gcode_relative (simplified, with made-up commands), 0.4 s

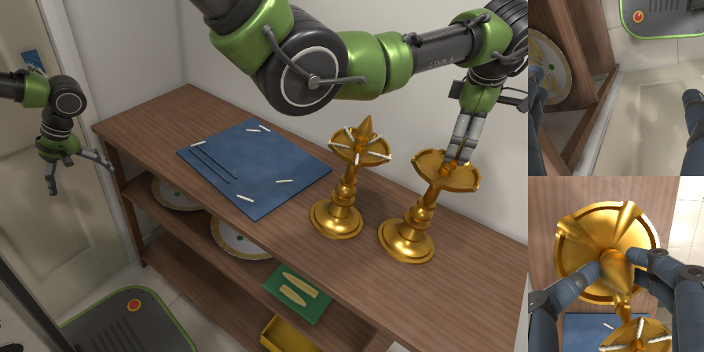R 667 -477 1096, -17 -17 -97, -94 -27 21, 23, tips 0 -22 144, 12 18 146, -12 19 146. L 159 205 842, 17 -3 -98, -97 17 -17, 126, tips 0 75 145, 12 -74 147, -12 -74 147. Base. Camera 30 -569 1466, 55 51 -67, 72 -69 7

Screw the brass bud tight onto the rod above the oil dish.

T1 G91 G1 X-0.4 Y-1.5 Z-0.1 A3.1 B-0.6 C-18.8 S8.8
